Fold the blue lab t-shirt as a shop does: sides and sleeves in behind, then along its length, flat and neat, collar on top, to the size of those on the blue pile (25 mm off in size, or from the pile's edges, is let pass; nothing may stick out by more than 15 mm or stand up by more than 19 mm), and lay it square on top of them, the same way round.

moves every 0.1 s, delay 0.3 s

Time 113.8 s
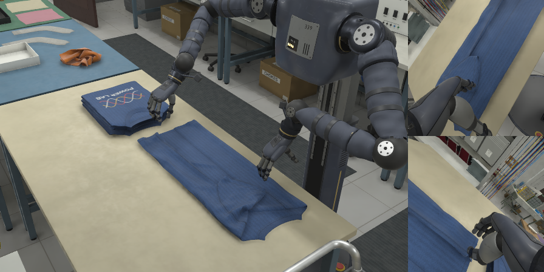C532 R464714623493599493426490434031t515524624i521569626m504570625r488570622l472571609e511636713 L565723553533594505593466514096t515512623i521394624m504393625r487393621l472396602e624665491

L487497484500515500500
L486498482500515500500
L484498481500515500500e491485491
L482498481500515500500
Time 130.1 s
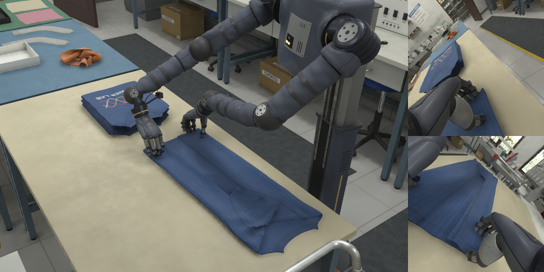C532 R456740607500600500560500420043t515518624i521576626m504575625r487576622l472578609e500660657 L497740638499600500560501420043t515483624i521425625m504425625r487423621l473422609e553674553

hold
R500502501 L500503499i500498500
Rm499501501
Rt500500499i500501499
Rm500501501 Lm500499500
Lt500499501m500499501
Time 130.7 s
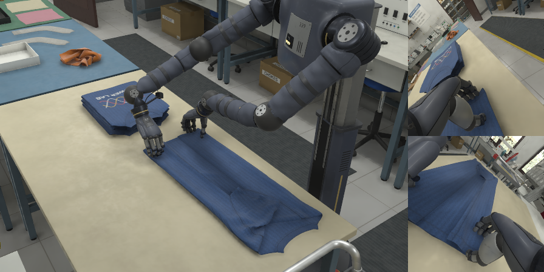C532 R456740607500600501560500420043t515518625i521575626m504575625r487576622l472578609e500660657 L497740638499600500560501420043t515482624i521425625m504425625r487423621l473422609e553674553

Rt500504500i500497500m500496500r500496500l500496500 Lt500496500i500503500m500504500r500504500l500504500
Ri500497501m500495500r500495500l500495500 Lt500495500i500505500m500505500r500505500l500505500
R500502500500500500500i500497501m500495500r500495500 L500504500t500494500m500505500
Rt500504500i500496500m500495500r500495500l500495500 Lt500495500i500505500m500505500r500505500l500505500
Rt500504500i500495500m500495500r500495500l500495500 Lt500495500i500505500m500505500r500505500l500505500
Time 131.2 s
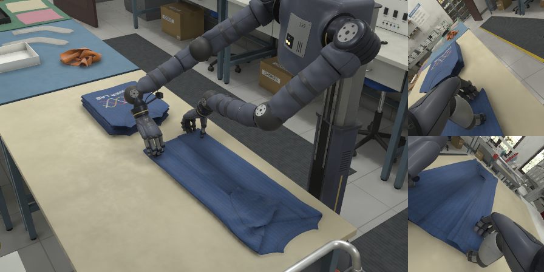C532 R456740607500600500560500420041t515519624i521575625m504574625r487574622l472576609e500660657 L497740638499600500560501420040t515481625i521426625m504426625r487425621l473424609e553674553

Ri500495500m500495500r500495500l500495500 Lt500494500i500505500m500505500l500505500
Rt500504500i500496500m500495500r500495500l500495500 Lt500494500i500505500m500505500r500505500l500505500
R499503501t500504500i500495500m500495500r500495500l501495500 Lt500493499i500505500m500505500r500504500l500505500
Rt500504500i500495500m500495500r500495500l501494500 L500503498t500493499i500505500m500505500r500505500l500505500
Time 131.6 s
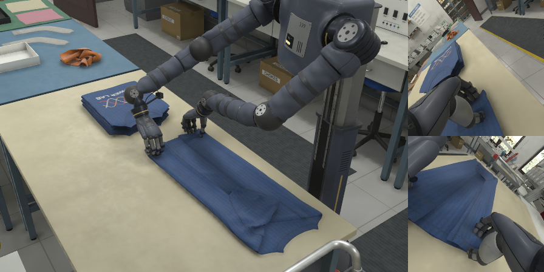C532 R456740606500600500560500420032t515523624i521570625m504568625r487568622l472570609e500660657 L497740638499600500560501420031t515477625i521431625m504432625r488431621l472430609e553674553

R500502501t500505500i500495500m500495500r500495500l500494500 Lt501493499i500505500m500505500r500505500l500505500
Rt500505500i500495500m500495500r500495500l500495500 L500503499i500505500m500505500r500505500l500505500
Rt500505500i500495500m500494500r500495500l500495500 Lt500495500i500505500m500505500r500505500l500505500
Rt500505500i500495500m500494500r500494500l500495500 L500504499t500495500i500506500m500505500r500505500l500505500
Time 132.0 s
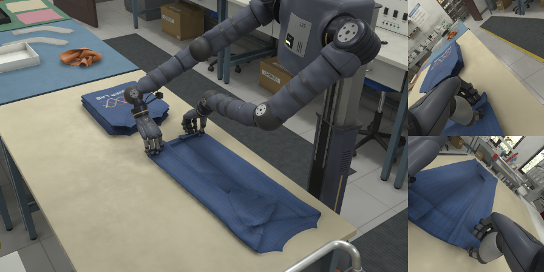C532 R456740606500600500560500420023t515526624i521565625m504563625r487562622l473564609e500660657 L497740638499600500560501420019t514471624i521437625m504437625r488437621l472436609e553674553

Rt500505500i500494500m500494500r500494500l500495500 Lt500495500i500506500m500505500r500505500l500505500
Rt500506500i500494500m500494500r500494500l500495500 Lt501493500i500507500m500506500r500505500l500506500
Rt500507499i500493499m500493499r500494500l500494500 Lt501492499i500508499m500506499r500505500l500506500
Rt500503499i500492499m500493499r500494500l500494500 Lt501495499i500504499m500506500r500505500l501506500
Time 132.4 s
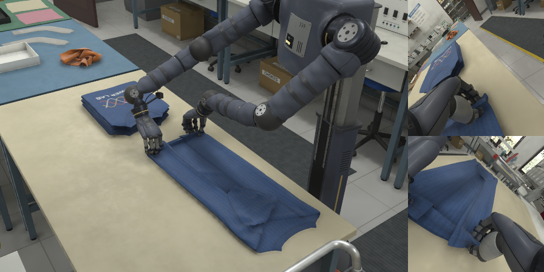C532 R456740606500600500560500420014t515530625i521560626m504558626r487555622l472557609e500660657 L497740638499600500560501420012t514469625i521441626m504442626r487443622l472442609e553674553

Ri500493499m500492499 L500504499t500497499m500506500r500505500
R499502501i500493499m501498499 Lm500506500r500505500
Rt500504499m501497498 Lt501487497i499508498m500503498
Rt502520494i499490496m501494496 L501504498t503471489i499516494m501506495
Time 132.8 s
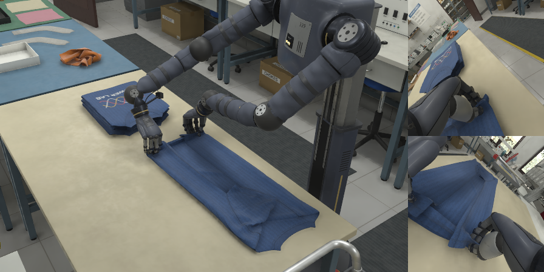C532 R456740606500600500560500420008t515531625i521554626m503553627r487548622l472550610e500660657 L497740638499600500560501420006t515467625i521444627m504448626r487449622l472449610e553674553

Rt504535486i498483492m501489495 Lt506458479i498524489m501510493
Rt506545477i497478488m501486493 Lt506456476i497525488m501512493
Rm501487493 Li497524488
Ri498476488 L500504499
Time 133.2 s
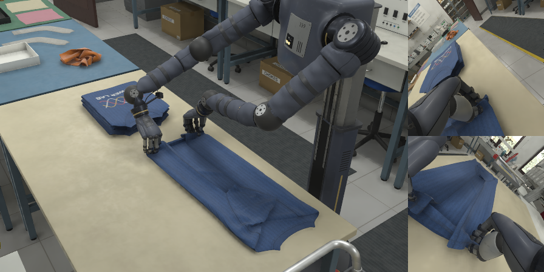C532 R456740606500600500560500420005t515531625i521551626m504551625r487547622l472549609e500660657 L497740638499600500560500420001t515464625i522447626m504449626r487452622l473451609e553674553

Rm502486493 Li497525487
R500503500t505543478i497475488
Rt506543477i498474487m503486493
Rm504485493
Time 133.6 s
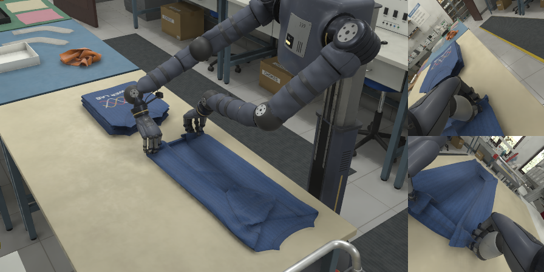C532 R456740607500600500560500420003t515534624i521552626m502550626r487548623l472549609e500660657 L497740638499600500560500420000t514463625i521447626m501449625r487452622l473451609e553674553

Rt506544477i497474487
Rm502485492
R500503501i497474487
hold
Rt506545476
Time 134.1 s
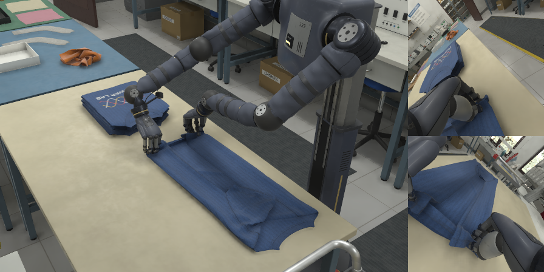C532 R456740606500600500560500420003t515534625i522552626m503550627r487548622l472549609e500660657 L497740638499600500560500420000t514463625i521447626m501449625r487452622l473451609e553674553

R500502500 L500503498
R502499498 L502500496
R505495494 L505495492
R508488489 L508488488
R511482486 L511483486
R513480485 L512481484
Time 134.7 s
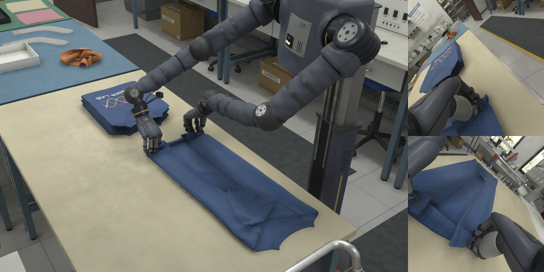C532 R456740606500600500560500420003t515534625i522552626m502550627r487548622l472549609e500660658 L497740637499600500560500420000t514463625i521447626m501449625r487452622l473451609e553674552

R513481486 L512480484
R512481486 L511480485500500499500
R511481485 L511481485
R511480485 L512481485
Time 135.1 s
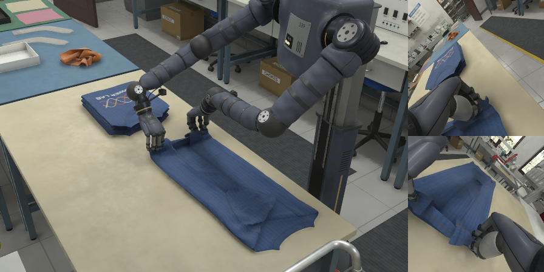C532 R460733601500600501560501420002t515534625i522552626m502550627r487548622l472549609e500660664 L501734631499600500560500420000t514463625i522447626m501449625r487453622l473451609e555674543

R511480485 L512481485
R512481485 L512481485
R512482485 L511482485
R509485488e497494500 L509485488
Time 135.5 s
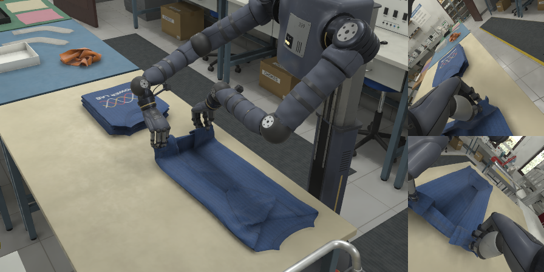C532 R465725594500600501560500420002t515534625i522552626m502550627r487548622l472549609e500659667 L506725625500600500560500420000t514463625i522447626m501449625r487453622l473451609e556673534

R506489492 L507489491
R503494496
L501499499
hold
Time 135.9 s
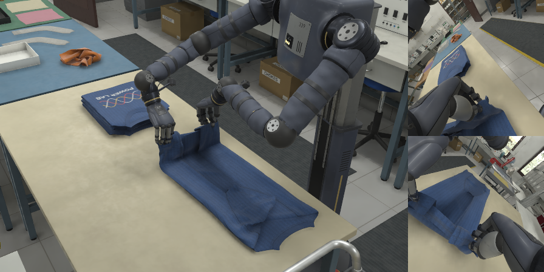C532 R470717588500600501560501420002t515534625i522552626m502550627r487548622l472549609e499657667 L511717619500600500560500420000t514463625i522447626m501449625r487453622l473451609e558672526

hold
hold
hold
hold
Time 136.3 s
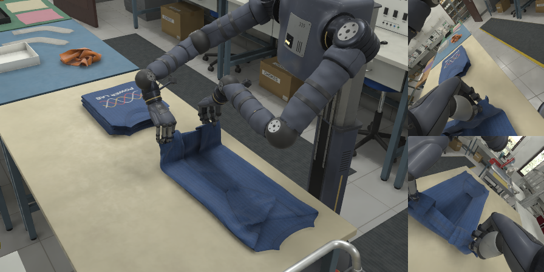C532 R471716587500600500560500420002t515534625i522552626m502550627r487548622l472549609e499656667 L512716617500600500560500420000t514463625i522447626m501449625r487453622l473451609e558671525

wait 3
R503495496 L503495497
R506490492 L506490493
R509485488 L509485488e500492485
R511481485 L511481484e501491482
R512479483 L512479483
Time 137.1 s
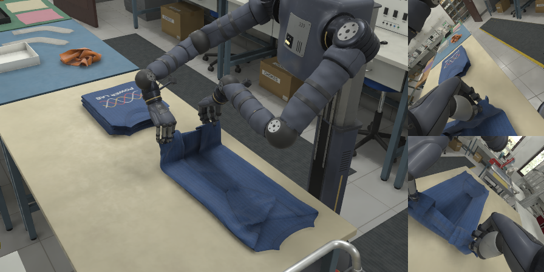C532 R471715587500600500560500420002t515534625i522552626m502550627r487548622l472549609e499656667 L512715617500600500560500420000t514463625i522447626m501449625r487453622l473451609e559671524

R513479483 L513479483500500499500
R513479484 L513479484
R513479484499500500500 L513479484
R513479483 L512479484
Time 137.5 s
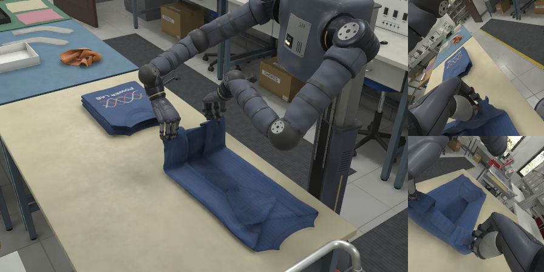C532 R475708581500600500560500420002t515534625i522552626m502550627r487548622l472549609e497655665 L516708611500600500560500420000t514463625i522447626m501449625r487453622l473451609e560668517

R513479483 L512479484
R512479484 L512480484
R512479484e495490489 L513480484
R513479483 L513479484
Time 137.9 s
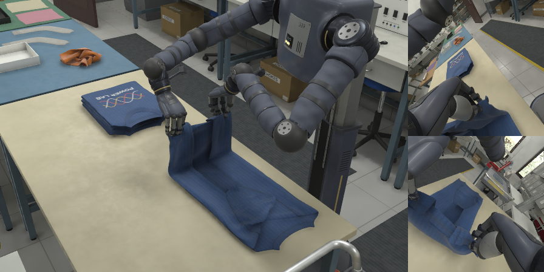C532 R481699573500600500560500420002t515534625i522552626m502550627r487548622l472549609e496653662 L522699604500600500560500420000t514463625i522447626m501449625r487453622l473451609e562664510

R512479483 L512479484
R512480484 L512479484
R513479484 L512479484
R513479484 L513479484
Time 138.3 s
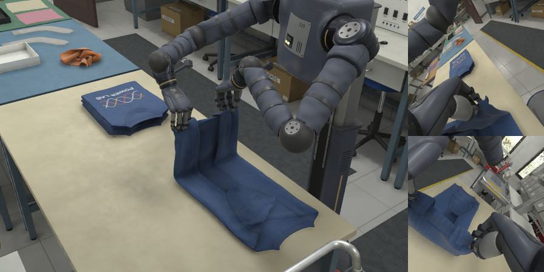C532 R486690566500600500560500420002t515534625i522552626m502550627r487548622l472549609e494649658 L527690597500600500560500420000t514463625i522447626m501449625r487453622l473451609e565660503

R512479483 L513479484
R513479483 L513479484
R512480484 L512480485
R510484487 L509484488
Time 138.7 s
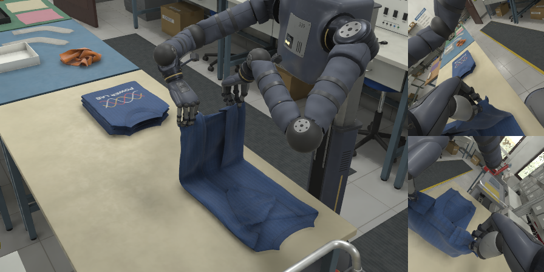C532 R492681559500600500560500420002t515534625i522552626m502550627r487548622l472549609e493646652 L532681590501600500560500420000t514463625i522447626m501449625r487453622l473451609e568655496

R507488491 L507488491
R504493496
L501498499
hold
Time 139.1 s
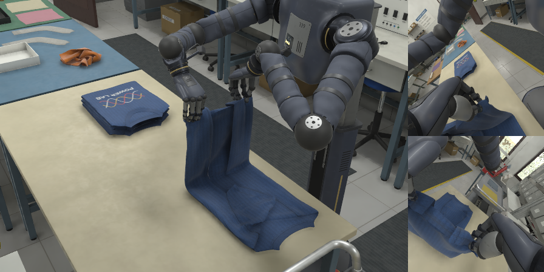C532 R497672552500600500560500420002t515534625i522552626m502550627r487548622l472549609e493642645 L537672583500600500560500420000t514463625i522447626m501449625r487453622l473451609e571649490

hold
hold
hold
R499500501 L500500501500501500500 B500500501
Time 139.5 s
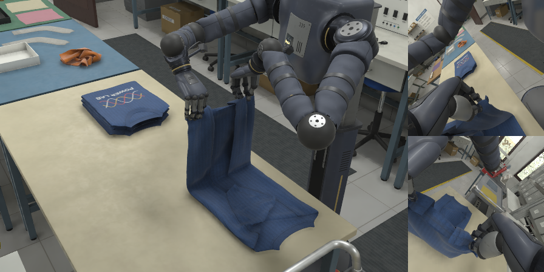C532 R497671551500600500560500420002t515534625i522552626m502550627r487548622l472549609e493641644 L538671582501600500560499420000t514463625i522447626m501449625r487453622l473451609e572648489

R499500502 B500500503
R499500502 L499500502 B500500506
R499500502500501500500 B500500508
R498500503 L500500502500501500500 B500500509
R497500505500502500500 L499500503 B500500511
